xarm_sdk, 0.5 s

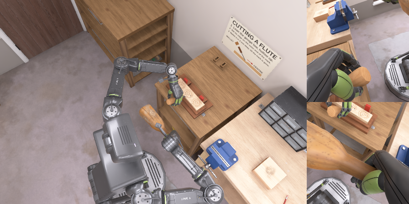R 272 41 1035, -37 15 -92, 90 30 -32, 0, tips 13 50 119, 20 41 122, 5 35 117, -11 44 118, -27 46 108. L 408 269 980, -36 -10 -93, -33 94 3, 32, tips 4 -22 123, 21 -68 125, 5 -70 125, -12 -70 122, -27 -68 109. Base. Camera 107 -254 2278, 14 39 -91, 93 -37 -2
right.set_servo_cartesian([272.4, 40.8, 1035.4, -160.9, -14.2, 103.8])
right.set_gripper_position(0)
right.move_thumb(13.1, 49.8, 118.8)
right.move_index(20.5, 41.2, 121.6)
right.move_middle(5.2, 35.0, 117.3)
right.move_ring(-10.8, 43.9, 118.2)
right.move_little(-26.9, 46.4, 108.4)
left.set_servo_cartesian([408.1, 269.4, 979.5, 178.4, -21.6, -160.2])
left.set_gripper_position(284)
left.move_thumb(4.0, -21.9, 123.2)
left.move_index(21.0, -68.1, 124.7)
left.move_middle(4.9, -69.9, 124.9)
left.move_ring(-12.1, -70.2, 122.4)
left.move_little(-27.2, -67.5, 109.3)
base.move(0.0, 0.0, 0.0)

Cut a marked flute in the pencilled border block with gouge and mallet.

right.set_servo_cartesian([272.7, 41.2, 1037.3, -160.9, -15.5, 103.8])
right.move_thumb(23.0, 78.8, 100.8)
right.move_index(16.7, 13.4, 100.8)
right.move_middle(4.7, 34.7, 117.8)
right.move_ring(-11.3, 43.5, 118.5)
right.move_little(-26.5, 46.3, 108.3)
left.set_servo_cartesian([408.2, 270.5, 976.8, 178.5, -21.6, -160.0])
left.set_gripper_position(153)
left.move_thumb(11.1, -58.4, 110.6)
left.move_index(20.3, -48.7, 118.5)
left.move_middle(4.6, -59.4, 121.2)
left.move_ring(-11.8, -61.3, 120.2)
left.move_little(-27.1, -67.5, 109.3)
base.move(0.0, 0.1, 0.0)
